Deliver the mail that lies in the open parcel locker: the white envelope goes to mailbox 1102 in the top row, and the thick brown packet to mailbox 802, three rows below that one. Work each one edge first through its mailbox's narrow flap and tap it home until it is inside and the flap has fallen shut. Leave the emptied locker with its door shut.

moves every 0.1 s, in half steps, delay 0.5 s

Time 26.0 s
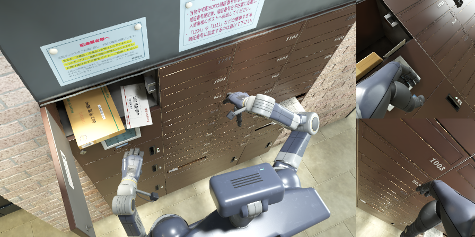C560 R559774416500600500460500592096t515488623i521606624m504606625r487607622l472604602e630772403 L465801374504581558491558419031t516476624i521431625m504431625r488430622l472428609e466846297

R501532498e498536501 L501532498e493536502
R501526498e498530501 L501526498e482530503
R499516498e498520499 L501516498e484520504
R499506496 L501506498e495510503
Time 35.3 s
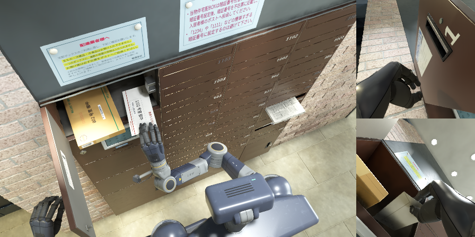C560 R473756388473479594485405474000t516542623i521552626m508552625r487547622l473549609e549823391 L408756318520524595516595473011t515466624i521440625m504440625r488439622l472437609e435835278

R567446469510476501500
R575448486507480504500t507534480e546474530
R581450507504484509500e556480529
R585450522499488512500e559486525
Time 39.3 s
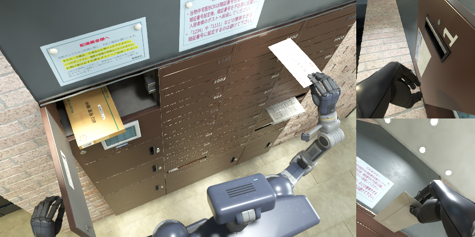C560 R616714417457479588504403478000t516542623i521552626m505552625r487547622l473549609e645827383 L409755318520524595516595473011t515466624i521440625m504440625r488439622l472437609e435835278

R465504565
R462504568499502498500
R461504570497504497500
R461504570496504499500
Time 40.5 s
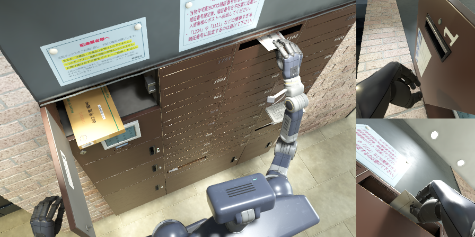C560 R593715458461486591501401485000t516542623i521552626m505552625r487547622l473549609e627823399 L409755318520524595516595473011t515466624i521440625m504440625r488439622l472437609e435835278

R505498497
Re509496496
Rt507533482m501484489
hold
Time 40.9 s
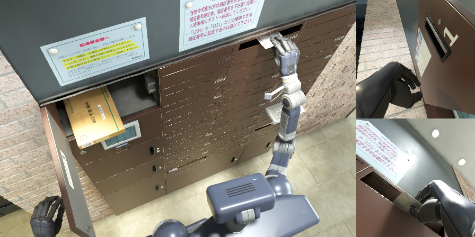C560 R592716460462486591501401485000t516542623i521552626m505552625r487547622l473549609e626823400 L409755318520524595516595473011t515466624i521440625m504440625r488439622l472437609e435835278

hold
Rm502486491
hold
hold
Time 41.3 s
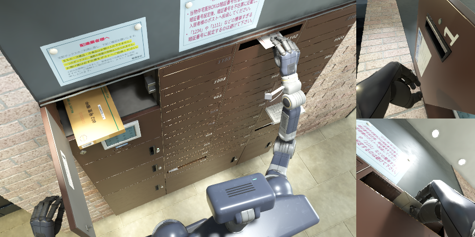C560 R592715460462486591501401485000t516542623i521552626m505552625r487547622l473549609e627823400 L409755318520524595516595473011t515466624i521440625m504440625r488439622l472437609e435835278

Rt503517493i499488495m501492496
Rt499500500i500499500m499500500
Rt500499500i500502500m499501500r500502500l500502500
Rt500498500i499503500m499502500r500503500l500503500
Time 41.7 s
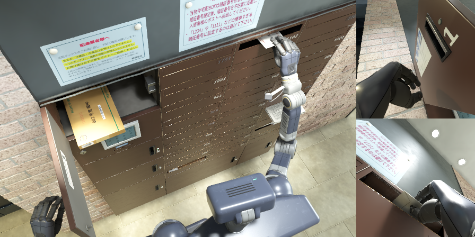C560 R592715459462486591501401485000t516542623i521552626m503551624r487547622l473549609e627822399 L409755318520524595516595473011t515466624i521440625m504440625r488439622l472437609e435835278

Rt500497500i500504500m500503499r500505500l499504500
Rt500492500i500511500m500509500r501507499l499512501
Rt500487500i500514500m500511500r500512500l500516500
Rt500488500i500509499m501509501r500509499l501513500
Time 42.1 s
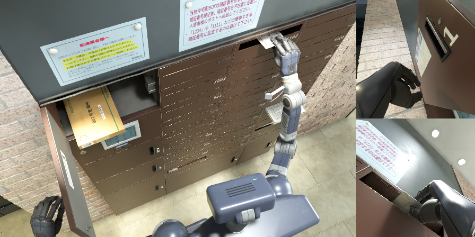C560 R592715459462486591501401485000t516542624i522552626m504552625r487547622l473549609e627822399 L409755318520524595516595473011t515466624i521440625m504440625r488439622l472437609e435835278

Rt500494500i500502499r500510500
Rt500499500r500506500l500503500
R509498484496502499500t500493500i500506500m500508500r500511500l500509500
R519494462490504497500t500486500i500513500m500514500r500512500l500513500
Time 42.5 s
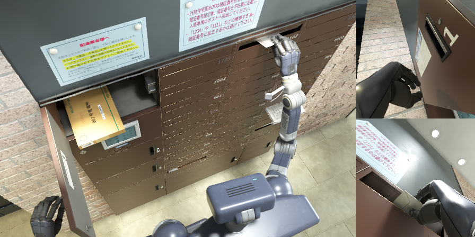C560 R592715459462486591501401485006t515536624i521558626m503557624r488552622l472554610e627823399 L409755318520524595516595473011t515466624i521440625m504440625r488439622l472437609e435835278

R524492446487504496500t500488500r500512500l500513500
R522492446483506495500t500494500r500509500
R516494459479508494500
R509498476473510492500r500502500
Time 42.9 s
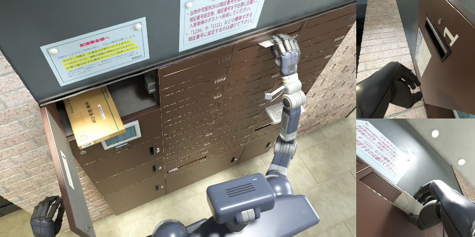C560 R592715459462486591501401485024t515526624i521566625m504565625r488564621l472567610e627823399 L409755318520524595516595473011t515466624i521440625m504440625r488439622l472437609e435835278

R502500484469512493500
R501500488469512493500
R501500488469512493500
R501500490470512496500
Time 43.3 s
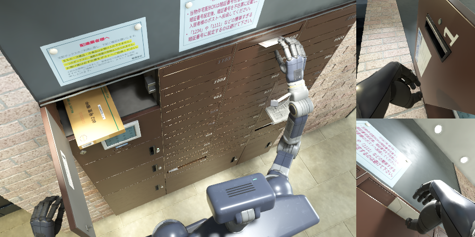C560 R596715450465496594498400495049t515514624i521579625m504579625r488578621l472581610e630819399 L409755318520524595516595473011t515466624i521440625m504440625r488439622l472437609e435835278

R499504498476510497500
R494512513484506498500
R491516524
R487518530
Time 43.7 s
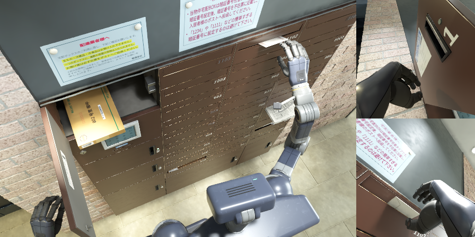C560 R597715446473519594493402518050t515514624i521579625m504579625r488580621l472582610e636806399 L409755318520524595516595473011t515466624i521440625m504440625r488439622l472437609e435835278

R487520530
R488520528e495520503
R488516528
R490512526
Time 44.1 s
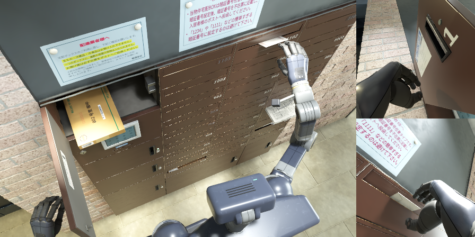C560 R597718446481537591493407536050t515514624i521579625m504579625r488580621l472582610e637796399 L409755318520524595516595473011t515466624i521440625m504440625r488439622l472437609e435835278

R490508528
R490506528
R496498507
R510488474
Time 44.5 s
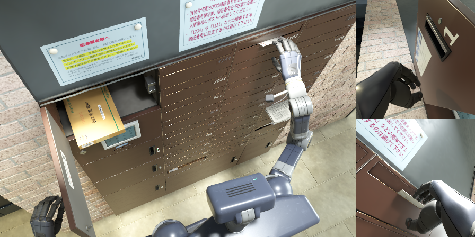C560 R593722453481537591492407536050t515514624i521579625m504579625r488580621l472582610e635800400 L409755318520524595516595472011t515466624i521440625m504440625r488439622l472437609e435835278

R521482442
R526486422
R519494435
R508498471
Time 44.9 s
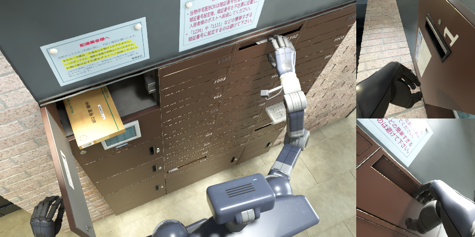C560 R590724460481537591492407536050t515514624i521579625m504579625r488580621l472582610e633802401 L409755318520524595516595473011t515466624i521440625m504440625r488439622l472437609e435835278

hold
hold
hold
R463508477506496502500e493510504 Le502500501
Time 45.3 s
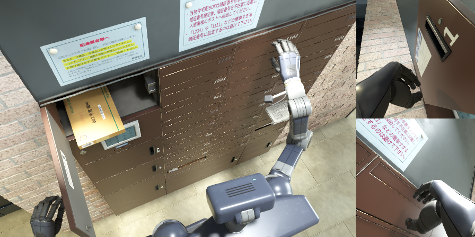C560 R594722450481537591493407536050t515514624i521579625m504579625r488580621l472582610e636799400 L409755318520524595516595473011t515466624i521440625m504440625r488439622l472437609e435835278

R422520459513492504500e477524514
R406524456517490505500e463530521
R404526458517488505500e457528521
R406526458515490504500e452528524
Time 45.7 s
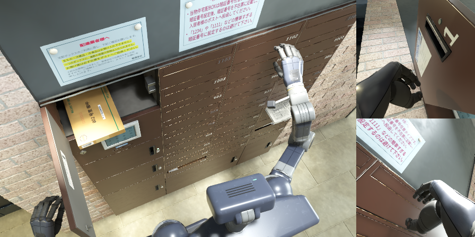C560 R594722446481537591492407536050t515514624i521579625m504579625r488580621l472582610e636799399 L409755318520524595516595472011t515466624i521440625m504440625r488439622l472437609e435835278

R410524458515490504500e448520521
R411524456513490504500e446514520
R411526456509492505500e440508522
R409526453508494502500e434496521
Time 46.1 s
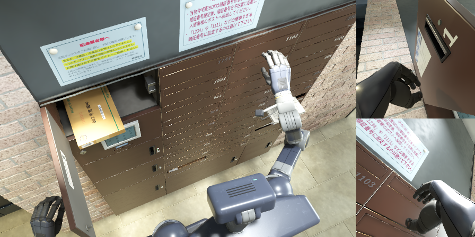C560 R580725440475529593493404528050t515514624i521579625m504579625r488580621l472582610e632802402 L409755318520524595516595473011t515466624i521440625m504440625r488439622l472437609e435835278

R410526451506494502500e428492519
R412526452504496501500e424488518
R414526452504496501500e422482511
R414526452504496501500e421484507
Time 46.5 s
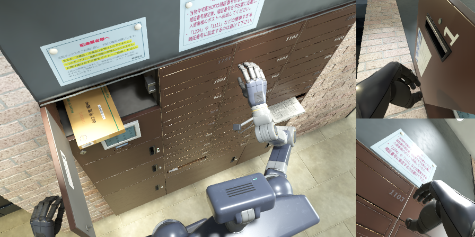C560 R561729432468518593494402517050t515514624i521579625m504579625r488580621l472582610e621807406 L409755318520524595516595472011t515466624i521440625m504440625r488439622l472437609e436835278

R414528450502496501500e415484500
R414528450502496501500e416488497
R414526450504494501500e418490489
R414526450503494503500e419494485
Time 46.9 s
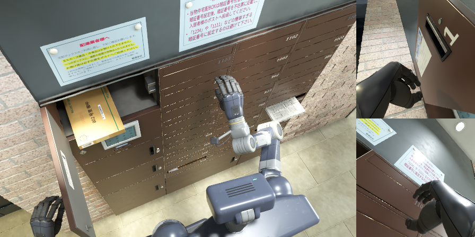C560 R537736421463512592496401511050t515514624i521579625m504579625r488580621l472582610e604805411 L409756318520524595516595473011t515466624i521440625m504440625r488439622l472437609e435835278

R415526449503496503500e418496481
R415524447506496502500e422496475
R416524445506494502500e425498470
R417526447503494503500e425502464
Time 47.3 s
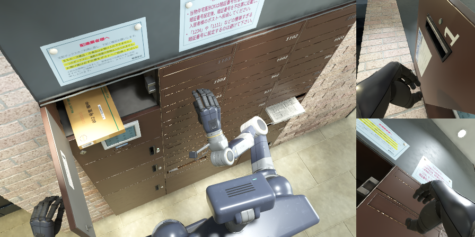C560 R517742410460509591496400508050t515514624i521579625m504579625r488580621l472582610e586802411 L409755318520524595516595473011t515466624i521440625m504440625r488439622l472437609e436835278

R415526449503494503500e428506461
R412524450e431504457
R411524454502496501500e431502449
R411524456502496501500e438500449
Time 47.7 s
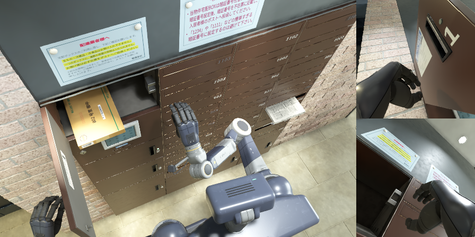C560 R497748399457505590498400505050t515514624i521579625m504579625r488580621l472582610e567800407 L409755318520524595516595473011t515466624i521440625m504440625r488439622l472437609e436835278

R411524456
R410520458502498501500
R410522458502496501500
R410522458
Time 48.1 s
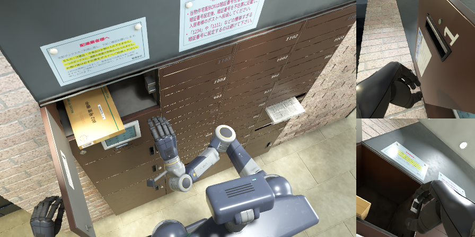C560 R477754387454502589500400502050t515514624i521579625m504579625r488580621l472582610e551801398 L409755318520524595516595473011t515466624i521440625m504440625r488439622l472437609e435835278

R418520460e453492424
R453512474500498500500e474494453
R490502493e495500488
R503500503500498500500
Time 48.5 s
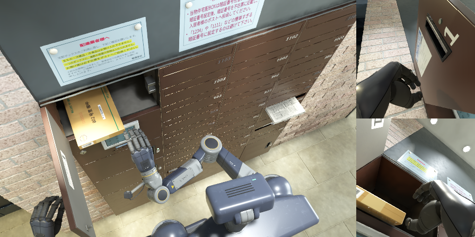C560 R455759378453500588500400501050t515514624i521579625m504579625r488580621l472582610e537802385 L409755318520524595516595473011t515466624i521440625m504440625r488439622l472437609e435835278

hold
R503496503
R493498519
R483498539
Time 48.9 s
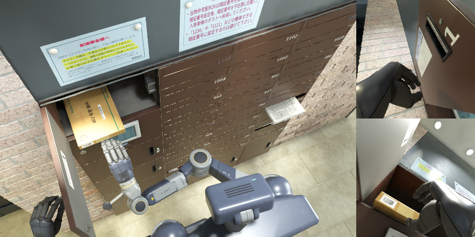C560 R438763369451500587500400500050t515514624i521579625m504579625r488580621l472582610e527801371 L408756318520524595516595473011t515466624i521440625m504440625r488439622l472437609e436835278

R480498548
R480498548
R480498548
R483498543
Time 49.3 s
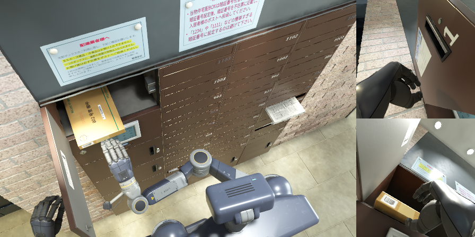C560 R438764370451500587500400500050t515514624i521579625m504579625r488580621l472582610e528801371 L409755318520524595516595472011t515466624i521440625m504440625r488439622l472437609e435835278

R491498524
R500498506
hold
Rt500504500i500496500m500496500r500496500l500498500
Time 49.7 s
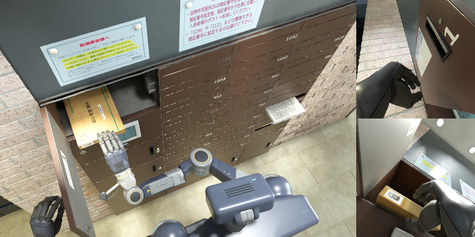C560 R433764379451500587500400500050t515514624i521579625m504579625r488580621l472582610e528801372 L409755318520524595516595473011t515466624i521440625m504440625r488439622l472437609e435835278

Rt500505500i500495500m500495500r500495500l500497500
Rt500505500m500495500r500495500
Rt500504500i500496500m500495500r500495500l500497500
Rt500504500i500496500m500495500r500495500l500497500
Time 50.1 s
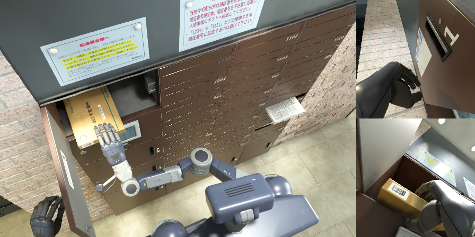C560 R430764386451500587500400500050t515514624i521579625m504579625r488580621l472582610e528801372 L409755318520524595516595473011t515466624i521440625m504440625r488439622l472437609e435835278

Ri500496500m500495500r500495500l500497500
Rt500503500i500496500m500495500r500495500l500497500
Rt500503500i500496500m500495500r500495500l500496500
Rt500504500i500496500m500495500r500495500
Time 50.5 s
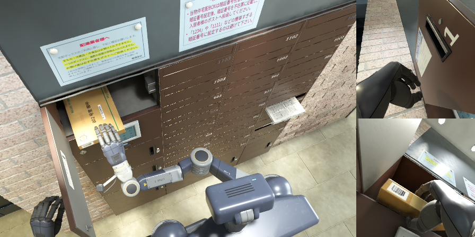C560 R430764386451500587500400500041t515519624i521575625m504575625r488576621l472579610e528801372 L409755318520524595516595473011t515466624i521440625m504440625r488439622l472437609e435835278

Rt500504500i500496500m500498500r500496500l500496500
Rt500499500i500496500m500500499r500501500l500496500
Rt500501500i500501500m500498499r500499500l500494500
Rt501516496i499493498m500494498r500498499l501492500
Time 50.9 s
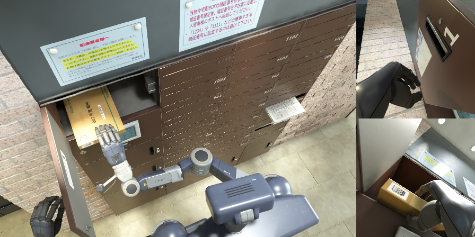C560 R430764386451500587500400500033t515522624i521571625m504570625r488570621l472576610e528801372 L409755318520524595516595473011t515466624i521440625m504440625r488439622l472437609e435835278

Rt503532489i499485495m500490497r500496499
Rt505541482i499479492m501487495r500494498
R505488495l500496499
R510480488m501487495
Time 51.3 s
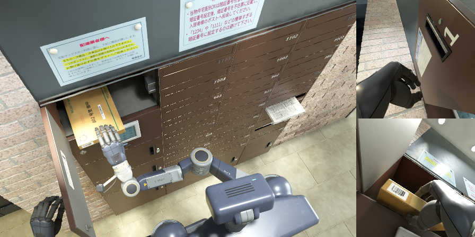C560 R430763386451500587500400500028t515523624i521566625m504567625r488567622l472570610e528801372 L409755318520524595516595473011t515466624i521440625m504440625r488439622l472437609e435835278

R523476471t504539482
R532480459i500479492e499490502
R525486472t502539482
hold
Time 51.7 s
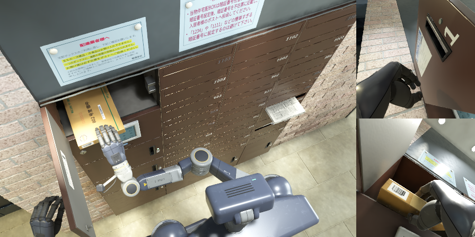C560 R430764386451500587500400500024t515526624i521565625m504565625r487566621l472565610e528801373 L409755318520524595516595473011t515466624i521440625m504440625r488439622l472437609e435835278

hold
hold
hold
Rt500538483r501496499l501498500
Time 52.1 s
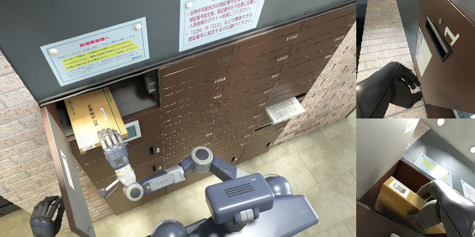C560 R434760380450500587500400500023t518527624i521566625m504565625r487564621l472563609e529799373 L409755318520524595516595473011t515466624i521440625m504440625r488439622l472437609e435835278

R507496498
R507494498
hold
hold
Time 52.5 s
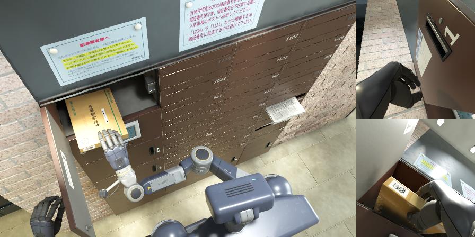C560 R434760380451501587500400500023t518527624i521566625m504565625r487564621l472563609e529799373 L408756318520524595516595473011t515466624i521440625m504440625r488439622l472437609e435835278

hold
R535498500506486502500t499538483
R568498501510472503500
R588496504510466503500
R591496503507464504500e589512590
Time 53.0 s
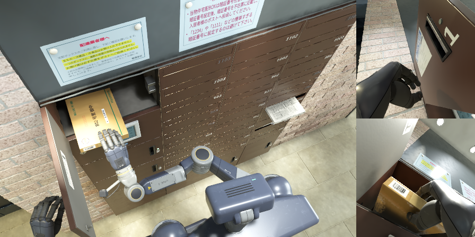C560 R434759380451501587500400501023t518527624i521566625m504565625r488564621l473563609e529799374 L409755318520524595516595473011t515466624i521440625m504440625r488439622l472437609e436835278

R589496501507464504500e594508579
R585498500509464505500e602512571
R588494498507464506500t498538483e604512559
R593490495504464507500e605512547
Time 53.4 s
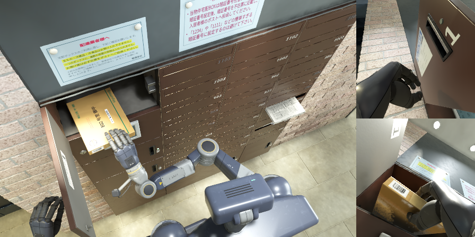C560 R443759380439497579501400497023t518527624i521566625m504565625r488564621l473563609e535801384 L408756318520524595516595473011t515466624i521440625m504440625r488439622l472437609e435835278

R600484493502466509500e608512537
R603478490499466510500e607514526
R606474485497468512500e607518518
R607472483495468511500e606522508
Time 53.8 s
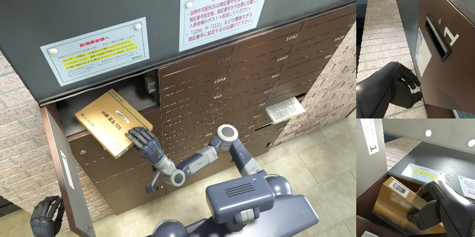C560 R461758380420492559505400492023t517527624i521566625m504565625r488564621l473563609e557803402 L409756318520524595516595473011t515466624i521440625m504440625r488439622l472437609e435835278

R606472485493468510500e607524497
R606472487493468510500e610530488
R604470494495472509500t497538483m500488496e609536475
R601470504496476507500e610544463
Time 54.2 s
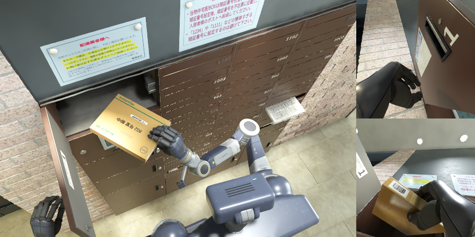C560 R480755377409487539511401494023t517527624i521566625m504565625r488564621l473563609e581806410 L409755318520524595516595473011t515466624i521440625m504440625r488439622l472437609e435835278

R599470518498480506500e606552449
R599470533501486504500e589566436
R596470542501488502500
R595470546503490503500
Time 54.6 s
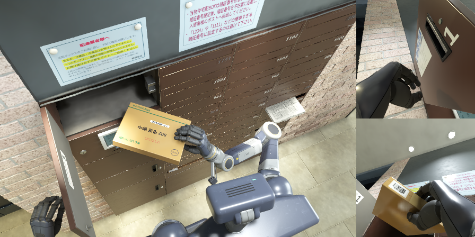C560 R505749373403482514519402504023t517527624i521566625m504565625r488564621l473563609e606811410 L409755318520524595516595473011t515466624i521440625m504440625r488439622l472437609e435835278

R594476544504494501500
R592484541504498501500
R593500531503504503500
R593518525503512503500e498566435
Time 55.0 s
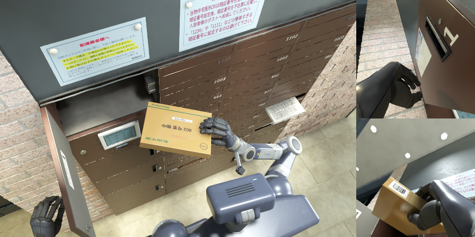C560 R527742377402480501520402507023t516527624i521566625m503565626r488564621l472563610e630821399 L409755318520524595516595473011t515466624i521440625m504440625r488439622l472437609e435835278

R591536516506520502500e496570420
R588552511506528502500e485574406 L503498497
R585560508504530501500e472572401
R585560508502530499500e458562407
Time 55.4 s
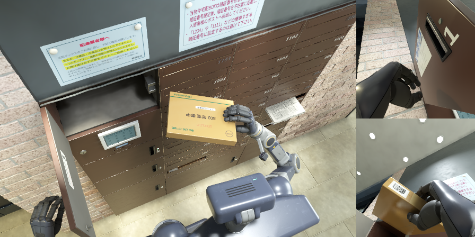C560 R548738387402480497520402506023t516527624i521566625m503565626r488564621l472563610e633838386 L409755318520524595516595472011t515466624i521440625m504440625r488439622l472437609e435835278

R585560508504532499500e448552419
R585560508504532499500e445542430
R585560508504530499500t497538483m501487495l501497499e445532445
R583560509504530499500e445524461
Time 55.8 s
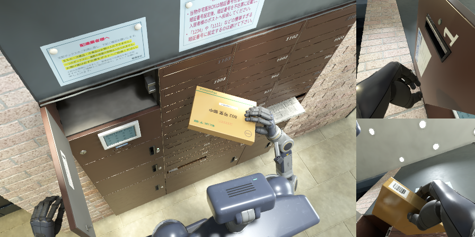C560 R568748392403479514521402499023t516527624i521566625m503565626r488564621l472563610e633854368 L409755318520524595516595473011t515466624i521440625m504440625r488439622l472437609e435835278

R578564512503532497500e443518473
R570570516502532494500e447512481
R561576520498532491500e450510486
R552580521497532489500
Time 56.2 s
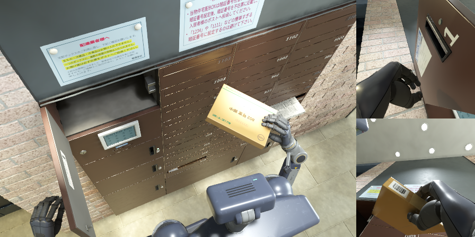C560 R587762394409480537518402492023t516527624i521566625m503565626r488564621l472563610e622866349 L409755318520524595516595473011t515466624i521440625m504440625r488439622l472437609e435835278

R545584523497534489500
R545586525495534488500
R543586525493534488500
R543584525495532488500
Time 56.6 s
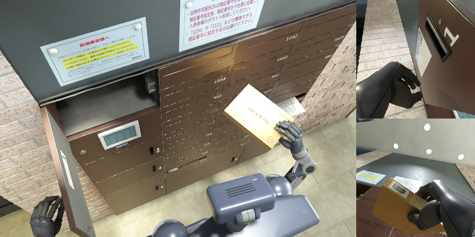C560 R604778398420482558512402486023t516527624i521566625m504565626r488564621l472563609e609870341 L409755318520524595516595473011t515466624i521440625m504440625r488439622l472437609e435835278

R529556517496522493500
R511520505
R502500499
hold
